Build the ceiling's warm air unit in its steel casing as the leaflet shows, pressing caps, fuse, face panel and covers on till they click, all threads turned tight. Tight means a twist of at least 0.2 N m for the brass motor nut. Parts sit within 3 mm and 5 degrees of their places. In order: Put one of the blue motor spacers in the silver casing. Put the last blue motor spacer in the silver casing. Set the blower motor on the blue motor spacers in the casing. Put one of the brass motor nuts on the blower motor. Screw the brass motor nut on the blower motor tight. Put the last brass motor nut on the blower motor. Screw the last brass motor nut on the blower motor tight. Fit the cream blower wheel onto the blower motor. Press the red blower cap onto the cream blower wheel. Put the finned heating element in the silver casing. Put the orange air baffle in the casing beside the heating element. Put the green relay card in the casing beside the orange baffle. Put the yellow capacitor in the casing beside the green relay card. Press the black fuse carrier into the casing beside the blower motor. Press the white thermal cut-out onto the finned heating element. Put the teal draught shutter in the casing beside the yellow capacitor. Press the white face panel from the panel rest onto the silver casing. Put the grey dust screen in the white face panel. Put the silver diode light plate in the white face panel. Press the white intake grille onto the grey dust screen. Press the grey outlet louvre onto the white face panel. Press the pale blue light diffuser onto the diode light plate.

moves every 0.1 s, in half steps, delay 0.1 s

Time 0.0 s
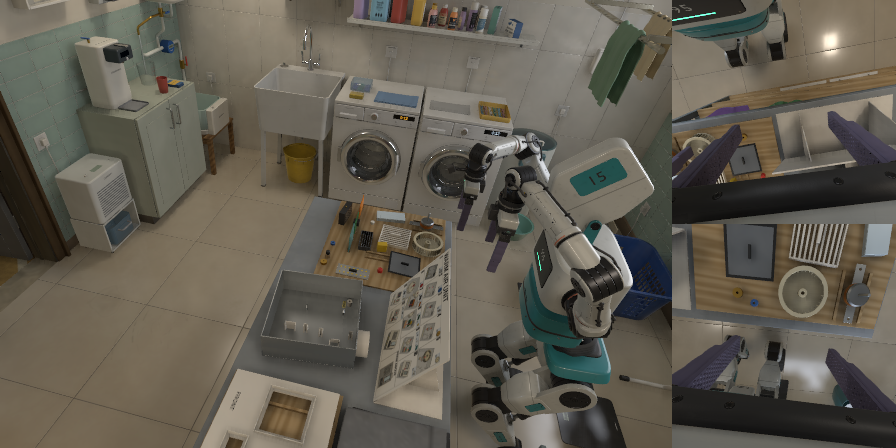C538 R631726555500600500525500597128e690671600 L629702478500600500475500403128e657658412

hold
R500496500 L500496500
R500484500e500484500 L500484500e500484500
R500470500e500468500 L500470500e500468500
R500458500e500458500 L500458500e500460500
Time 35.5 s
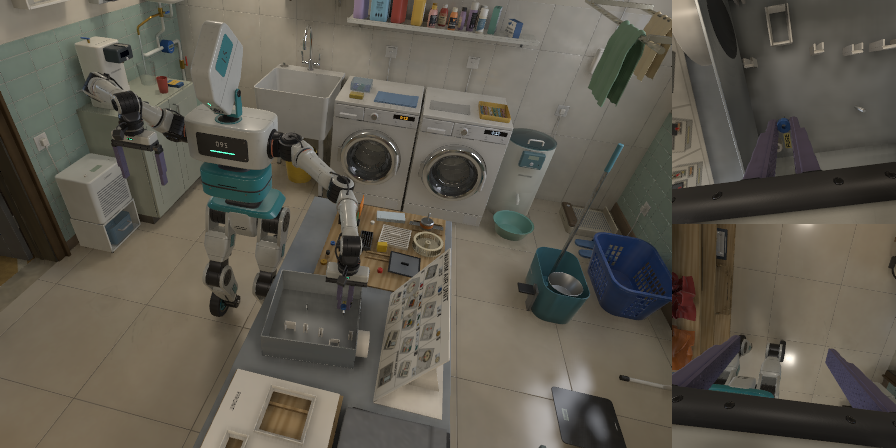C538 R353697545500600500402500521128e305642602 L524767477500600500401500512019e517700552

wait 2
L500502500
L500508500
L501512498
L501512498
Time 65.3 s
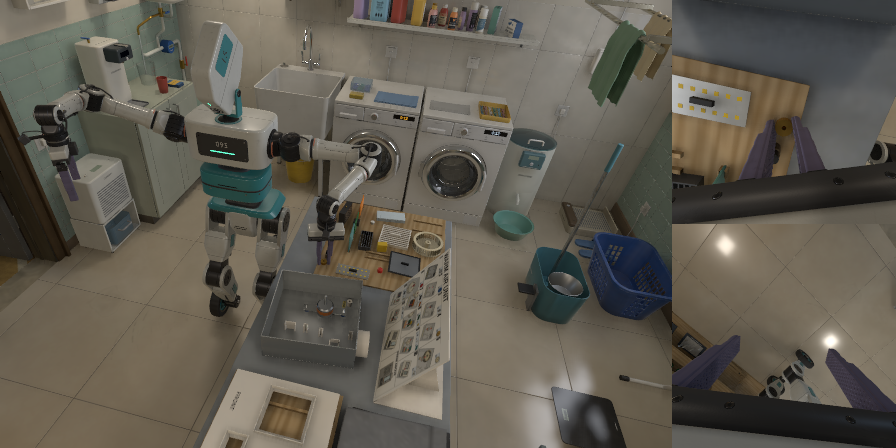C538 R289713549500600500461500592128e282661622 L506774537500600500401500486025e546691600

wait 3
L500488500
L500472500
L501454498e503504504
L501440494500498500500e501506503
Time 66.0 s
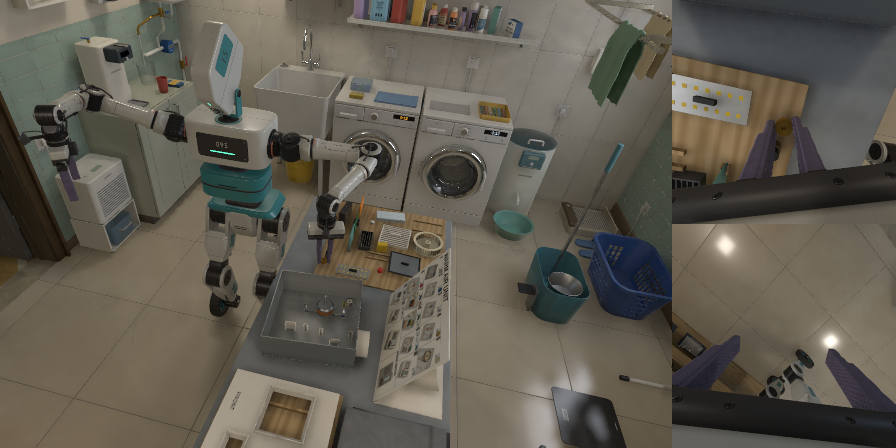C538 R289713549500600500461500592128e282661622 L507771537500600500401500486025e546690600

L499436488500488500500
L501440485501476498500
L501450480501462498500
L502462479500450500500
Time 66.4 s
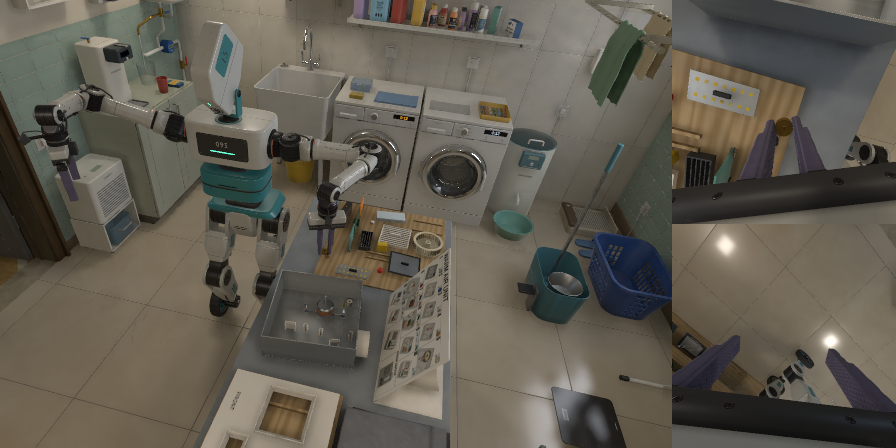C538 R289713549500600500461500592128e282661622 L507758535500600499403500477025e546691600

L500472478500442500500
L500476478500438500500
L500478478500442500500
L502480479500450500500
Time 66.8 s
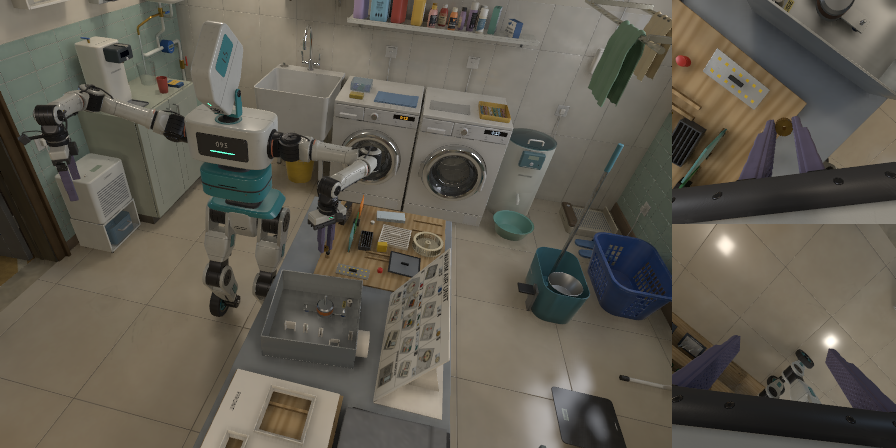C538 R289713549499600500461500592128e282661622 L507751530500600500421500439025e545692595

L501482480500462500500
L501482480500476500500
L500488487500488500500
hold
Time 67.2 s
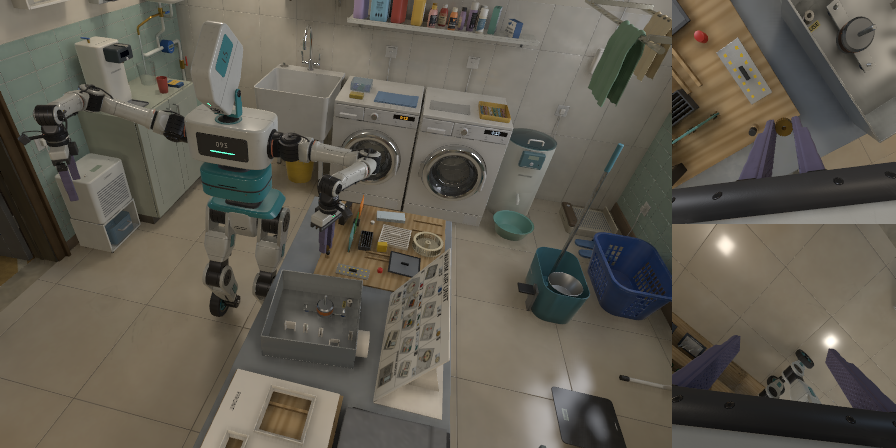C538 R289713549499600500461500592128e282661622 L507747526500600500442500418025e543692590

hold
hold
B504500503
B516500510
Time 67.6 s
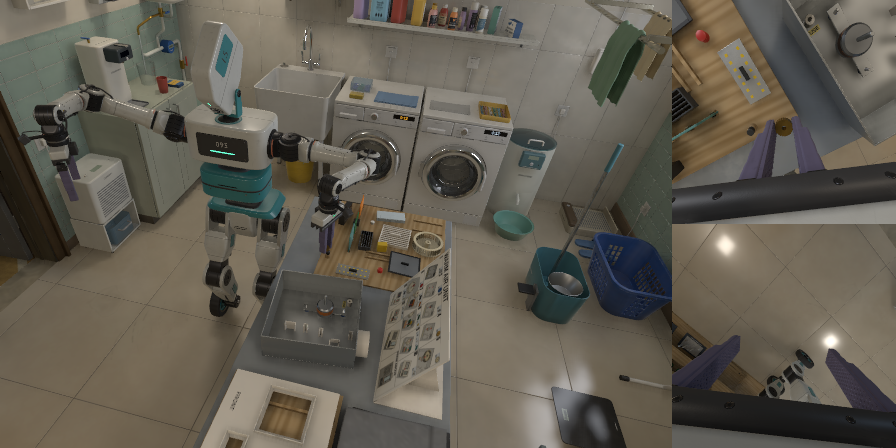C538 R289712548500600500460500592128e282661621 L507746525500600500444500417025e543692590

B531500519
B544501526
L500502496 B553502532
R502500496 B558502535
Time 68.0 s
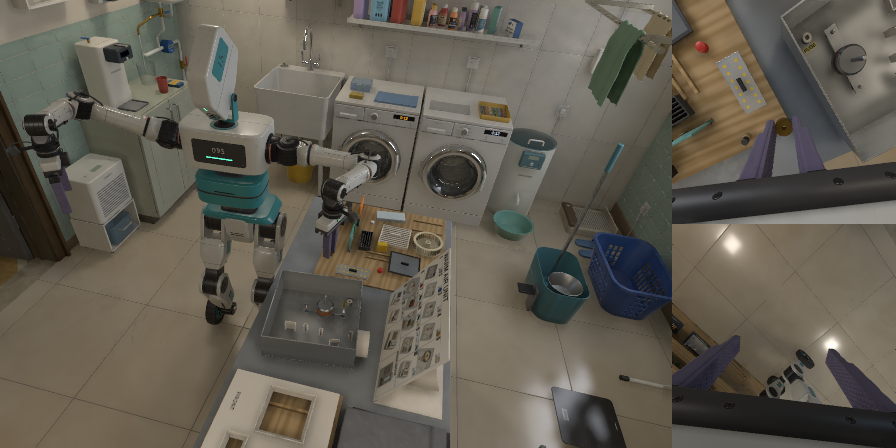C538 R292713527500600500455500589128e281661604 L511746517500600500449500414025e543692585

L502500501 B559502536
B556502534
B549501530
B538501524
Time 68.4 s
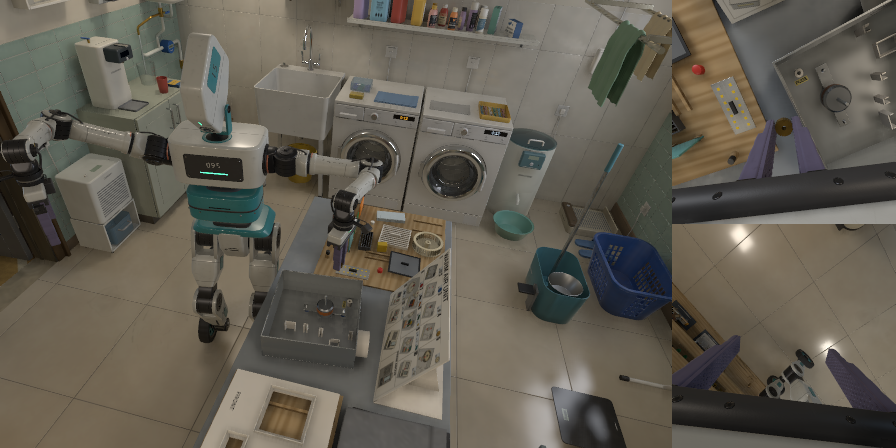C538 R302713485500600500445500583128e282661556 L521746502500600500459500409025e545692572

B525501516
R499498506 L499498502 B512500507
hold
hold
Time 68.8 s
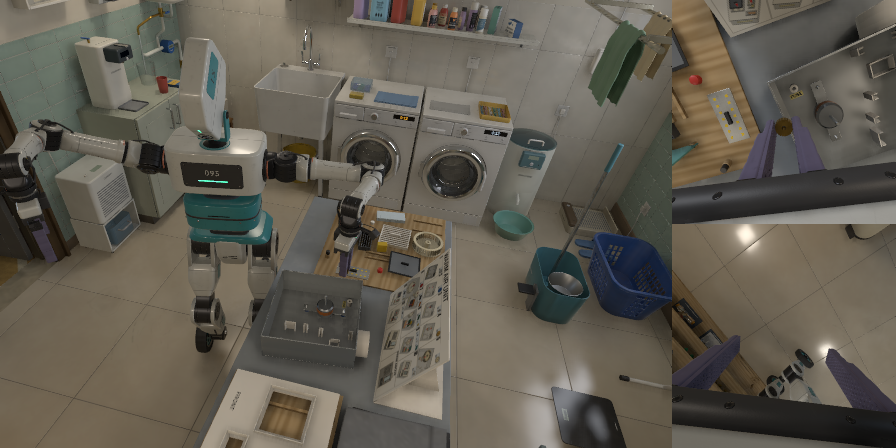C538 R305713475499600500442500582128e283661546 L523746498500600500462500407025e545692569

hold
hold
hold
hold
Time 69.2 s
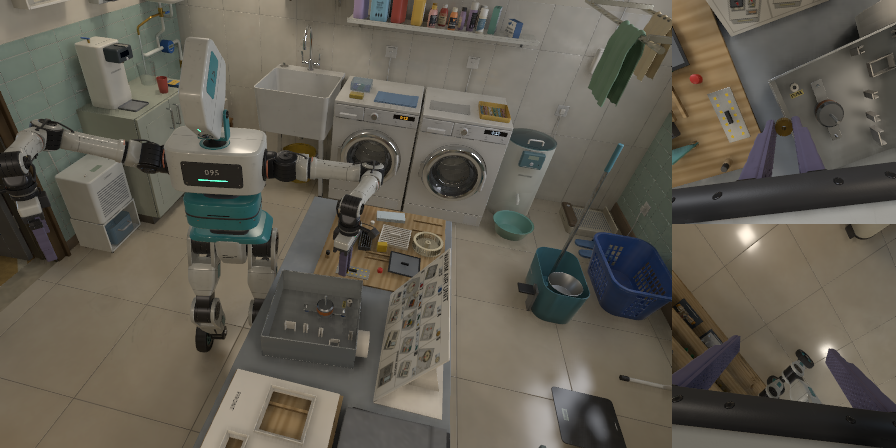C538 R305713476500600500442500582128e283661546 L523746498500600500462500408025e545692569

hold
L500502487500490500500
L502504474500478500500
L502504470500462500500
L502504470501448498500
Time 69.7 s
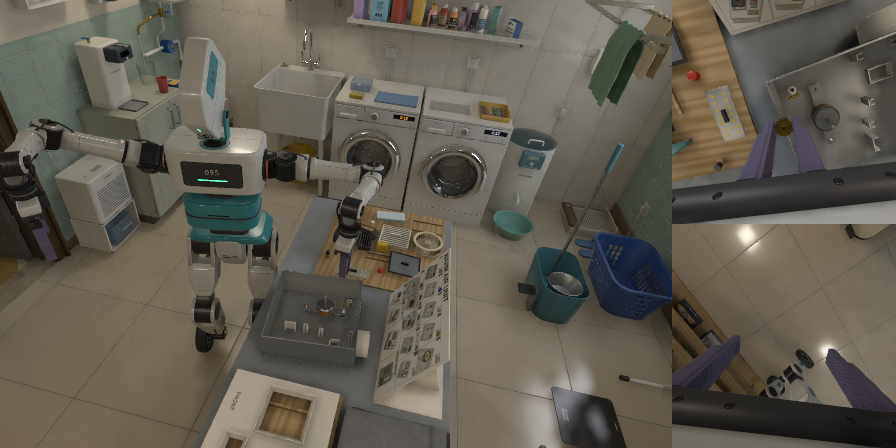C538 R305713476500600500442500582128e283661546 L524747495500600500473500404025e545693565

L501504469499436497500
L501504469498430499500
L501504471498432499500
L501504476500436500500
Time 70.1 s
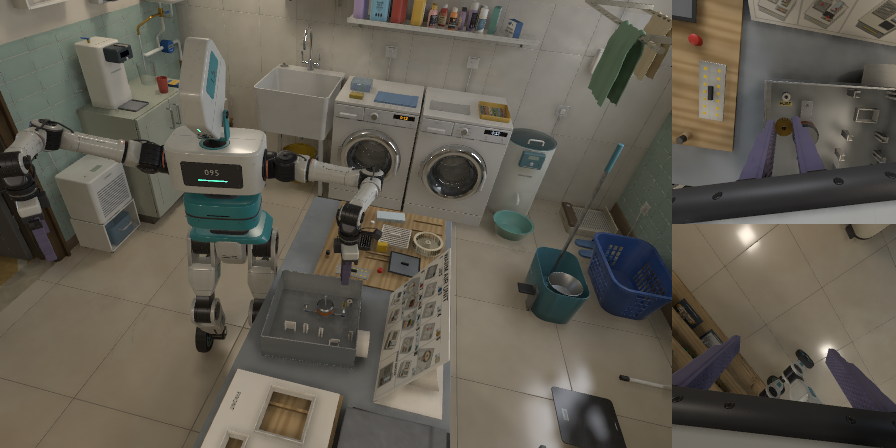C538 R305713476500600500442500582128e283661546 L524747489500600500515500401025e544694560

L500506478500442500500
L502510479500446500500
L501516476498450499500
L501522476498458499500
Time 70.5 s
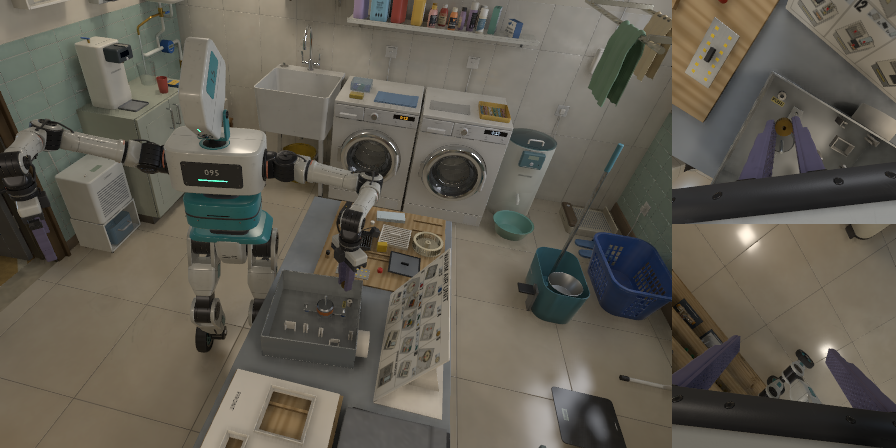C538 R305713476500600500442500582128e283661546 L524749483500600500557500418025e542695555

L500532478500468500500
L502542479500478500500
L501550485500488500500
L500554491
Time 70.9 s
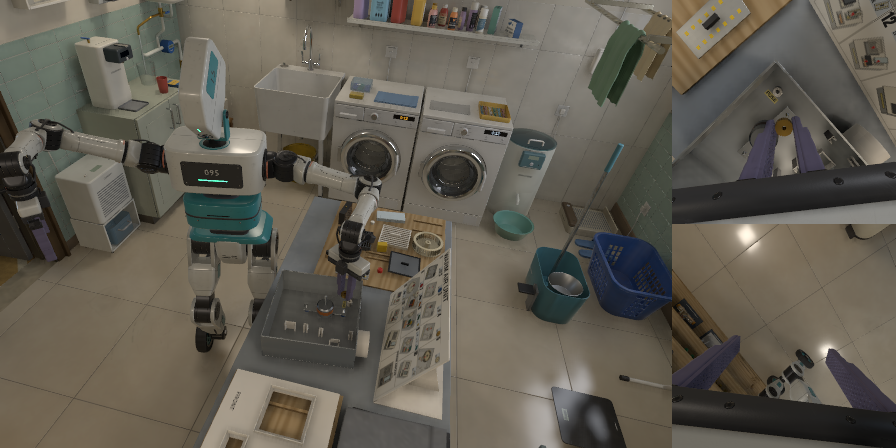C538 R305713476500600500442500582128e283661546 L524756478500600500576500435025e541697551

L500546496
L501532498
L500516500
hold
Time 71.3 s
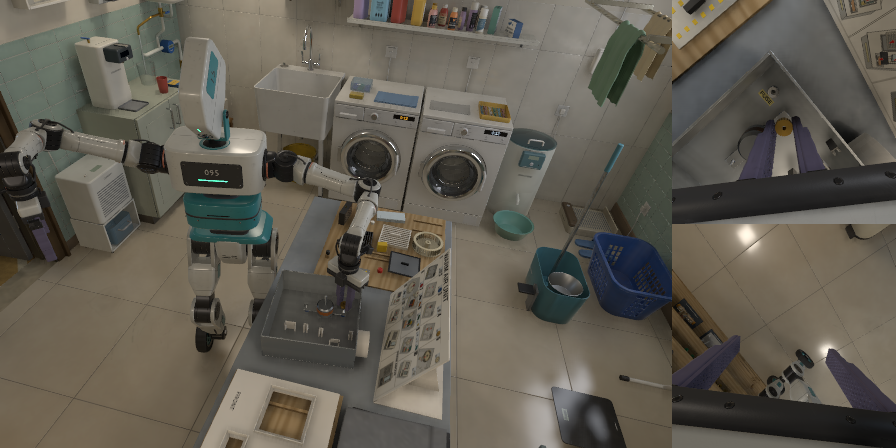C538 R305713476500600500442500582128e283661546 L525766477500600500578500437025e541700550

hold
hold
L501502498
L499506497
L498510499499498502500
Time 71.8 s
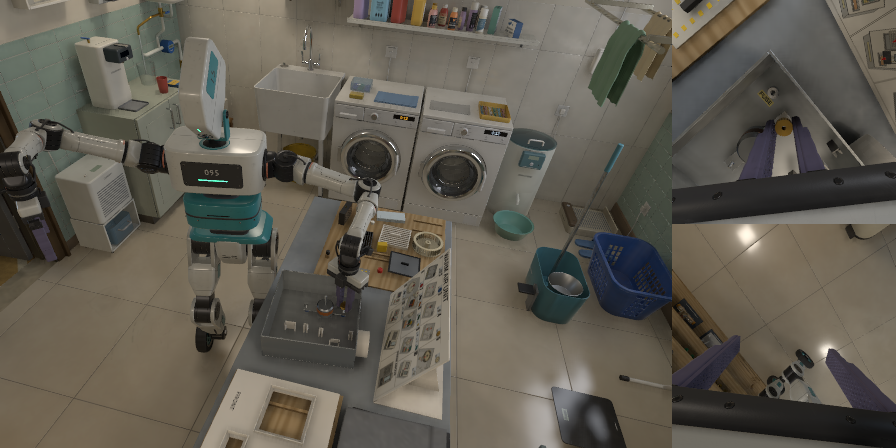C538 R305713476500600500442500582128e283661546 L525767477500600500578500437025e541700550

L500512500e502492501
L502512501500500500500e501496503
L500510500e500502500
L500512500
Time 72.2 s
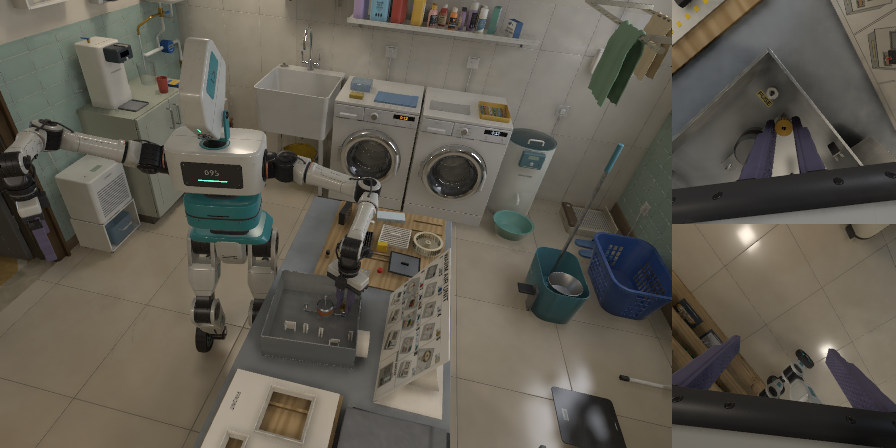C538 R305712476500600500442500582128e283661546 L525769477500600500578500437025e541700550

L500506500
L500502500
hold
hold
L500500500500530500500
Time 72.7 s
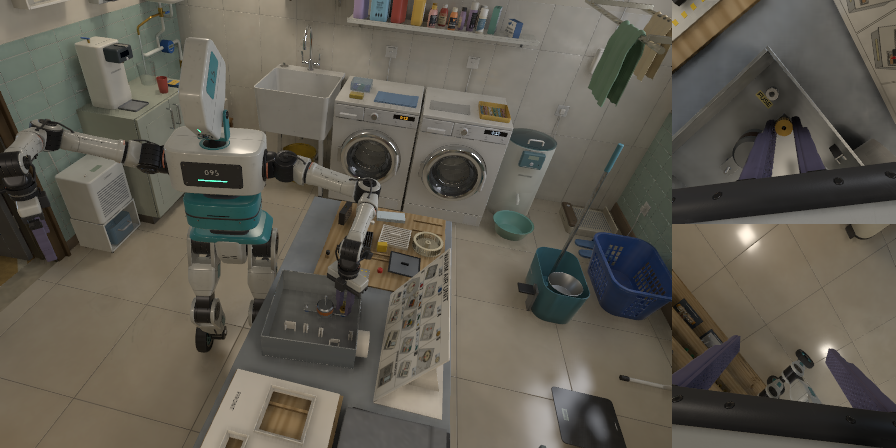C538 R305713476500600500442500582128e283661546 L524771477500600500578500437025e541700550

L500500500500562500500
L500500500500586500500
L501500498500602500500
L501500498500610500500
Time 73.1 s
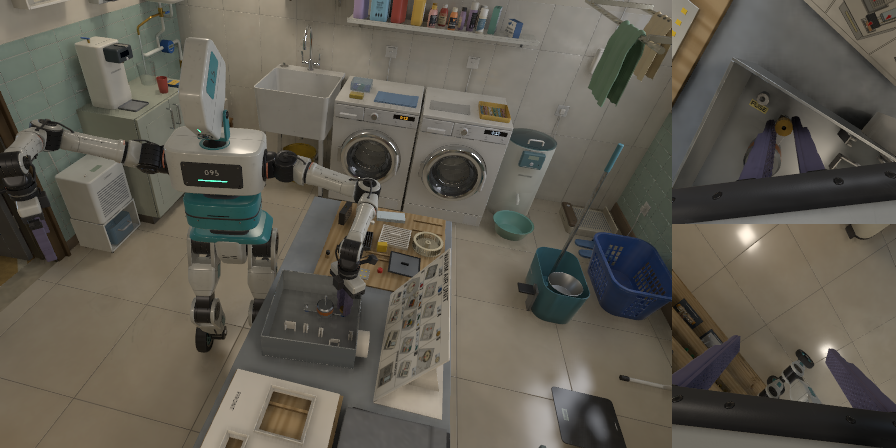C538 R305713476500600500442500582128e283661546 L524771477500600500538500407025e541700550

L501500498500612500500
L501500498499612502500
L501500498499612502500
L501500498498612499500e500496500
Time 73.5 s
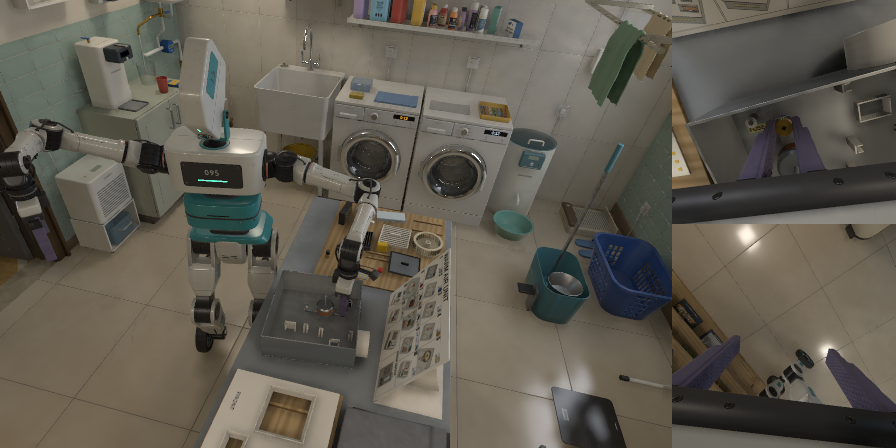C538 R305713476500600500442500582128e283661546 L524771477499600500455500411025e541700550

L499500497498612499500
L499500497497612501500
L499500497499612502500
L499500497500614500500
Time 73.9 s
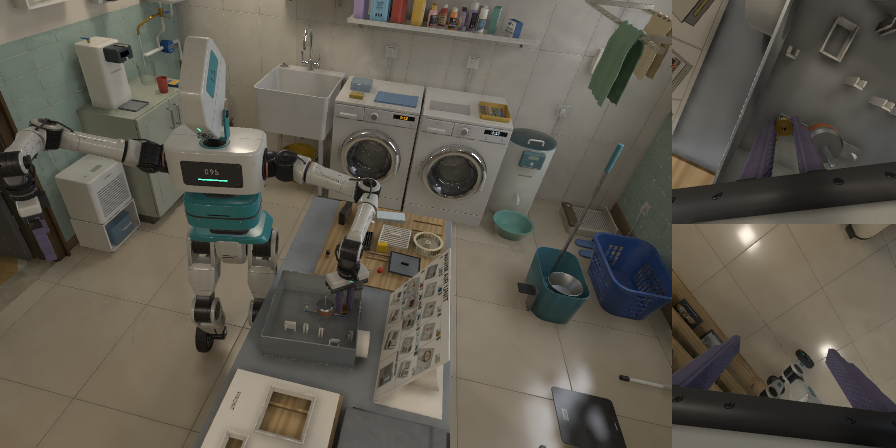C538 R305713476500600500442500582128e283661546 L524771477500600500407500464025e541700550

L499500497499614502500
L499500497499612502500
L499500497499612502500e502492501
L499500497499612502500
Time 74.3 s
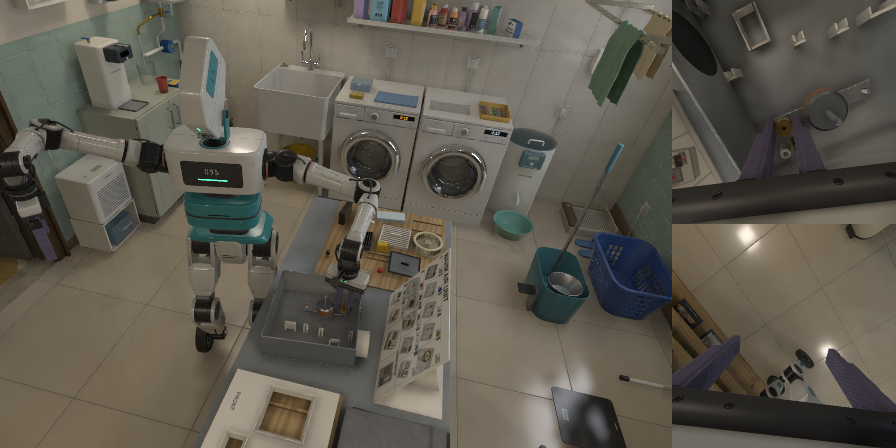C538 R305713476500600500442500582128e283661546 L525771477500600500412500547024e541700550

L498500499499612502500
L498500499499612502500
L498500499500614500500
L498500499500614500500
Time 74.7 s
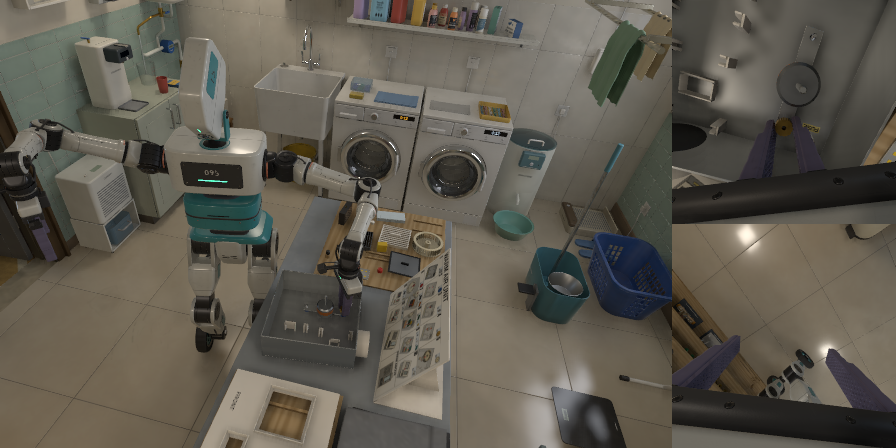C538 R305712476500600500442500582128e283661546 L525771477500600500478500597024e541699550

L498500499499612502500
L498500499499612502500
L498500499500612500500
L498500499500612500500
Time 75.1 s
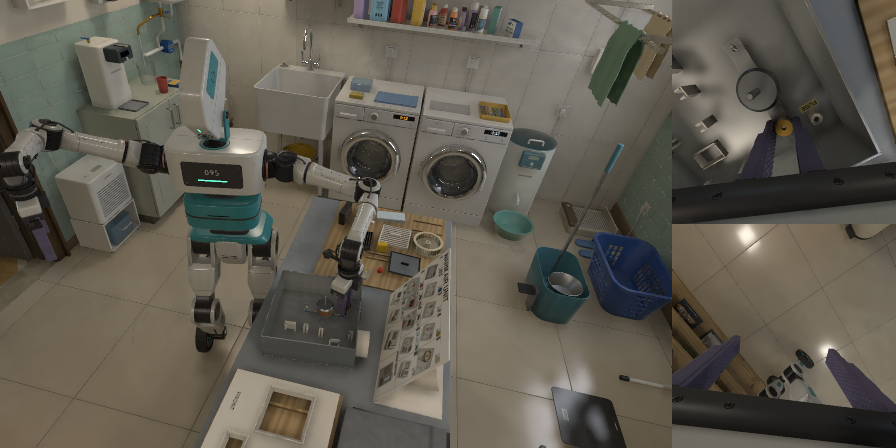C538 R305713476500600500442500582128e283661546 L525771477500600500567500574024e541700550

L498500499499608502500e501490498
L498500499500590500500
L498500499500566500500
L500500500499536502500
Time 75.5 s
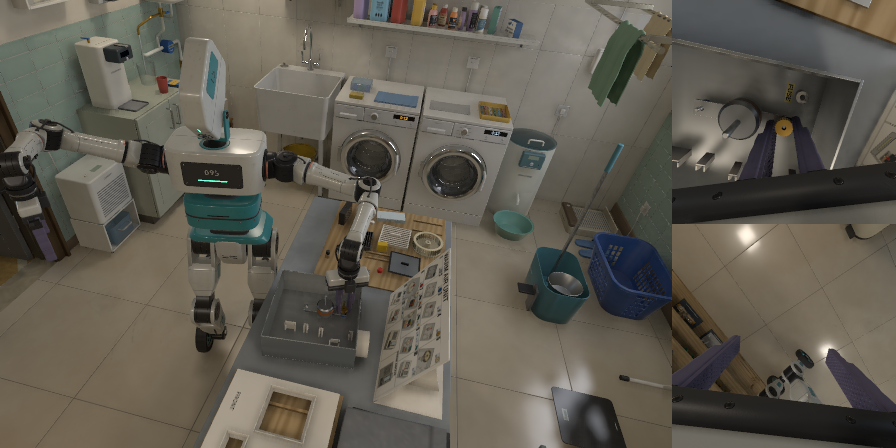C538 R305713476500600500442500582128e283661546 L525771477500600500599500510024e541699550

hold
L500500500500502500500
hold
L498500499500500500510
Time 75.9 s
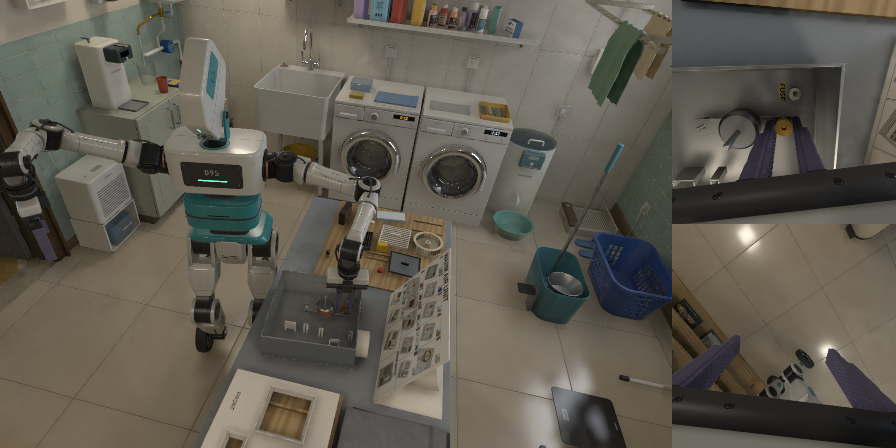C538 R305713476500600500442500582128e283661546 L525771477500600500600500500024e541699550

L498500499500500500509
hold
hold
L502500501500494500500
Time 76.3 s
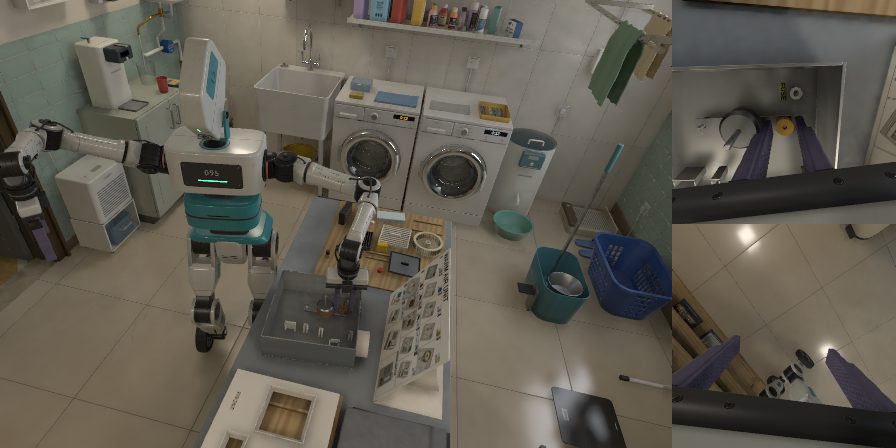C538 R305713476500600500442500582128e283661546 L524771477500600500600500499034e541699550

L502502501500470500500
L502502501500440500500
L500500500500414500500
L500500500500396500500
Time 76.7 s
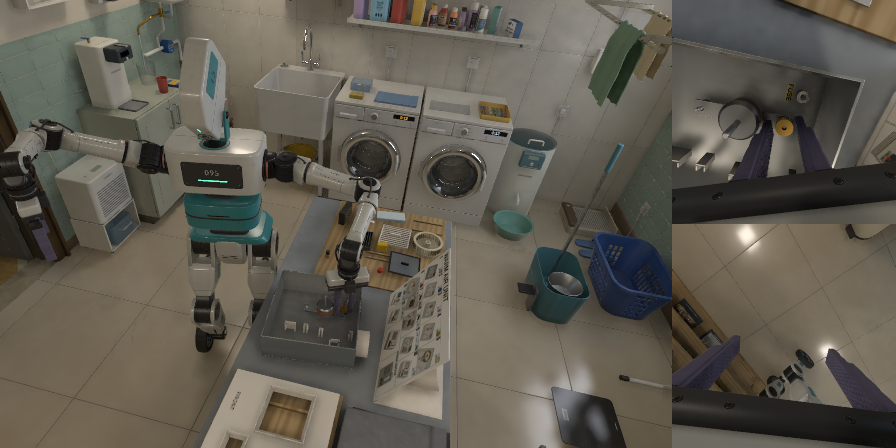C538 R305713476500600500442500582128e283661546 L524771477500600500592500540033e541699550

L500500500500388500500
L500500500500384500500
L500500500500384500500
L500500500500386500500
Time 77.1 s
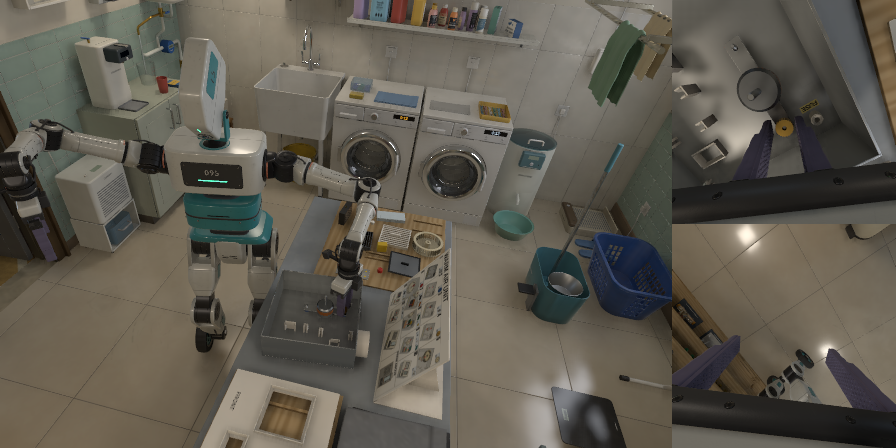C538 R305713476500600500442500582128e283661546 L524771477500600500539500592033e541699550

L500500500500386500500
L500500500499386502500
L500500500499386502500
L500500500500386500500e501494503
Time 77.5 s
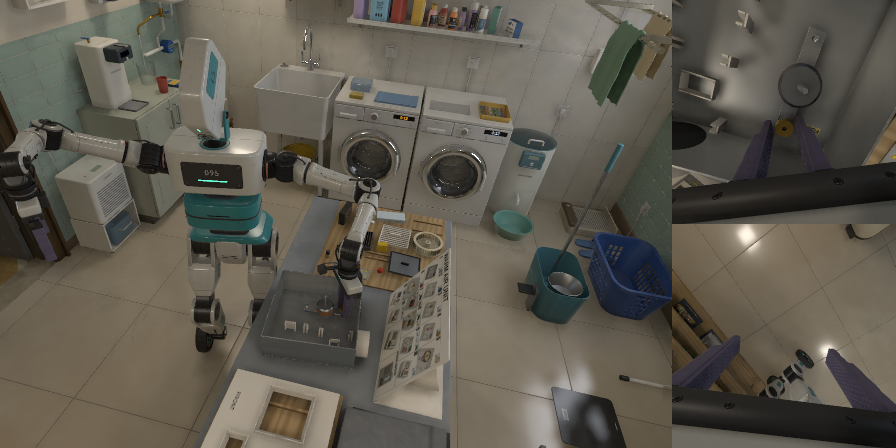C538 R305713476500600500442500582128e283661546 L524771477500600500455500589033e541700550

L500500500500386500500
L498500499500386500500
L500500500500384500500
L500500500500384500500
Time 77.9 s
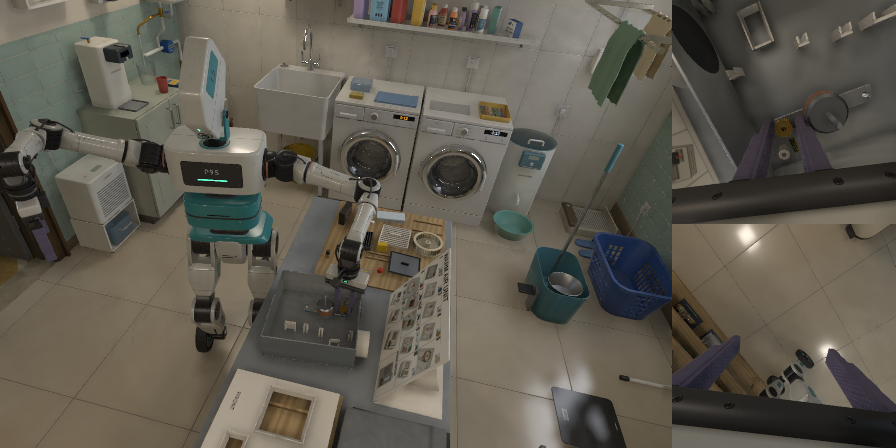C538 R305713476500600500442500582128e283661546 L524771477500600500401500512033e541700550

L500500500500386500500
L500500500500386500500
L500500500502386501500
L500500500502386501500e500494496
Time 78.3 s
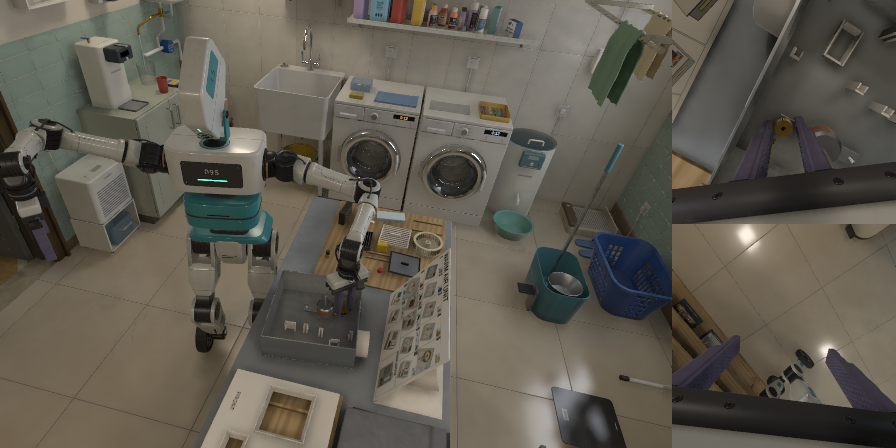C538 R305713476500600500442500582128e283661546 L524771477500600500426500432033e541700550

L500500500500386500500
L500498500500386500500
L500500500500386500500
L500502500501386498500
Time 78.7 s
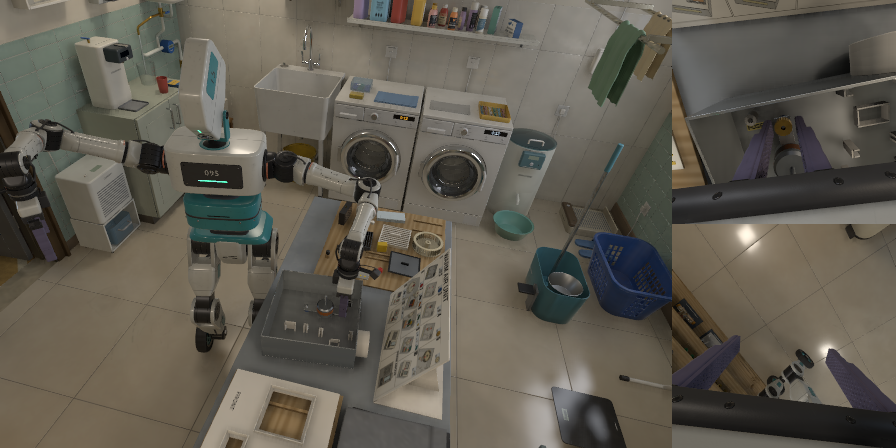C538 R305713476500600500442500582128e283661546 L524771477499600500493500400033e541700550

L500500500500386500500
L500498500500388500500
L500500500502408501500
L500502500502434501500
